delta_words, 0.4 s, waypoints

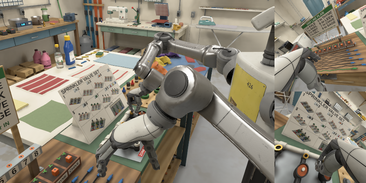R -12 608 970, 0 100 0, -77 0 64, 4, tips 16 37 134, 17 64 135, 7 49 67, -11 47 61. L -14 388 382, 0 100 0, 100 0 4, 104, tips 9 10 133, 25 -112 135, 7 -113 135, -11 -113 131. Base. Camera 1567, 0 46 89, 100 -1 0

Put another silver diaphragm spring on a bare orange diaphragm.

R left 2 down 28 near 38 ccw 3 close 4t501511496i502489496m500500500r500500500 L right 0 tipaway 0
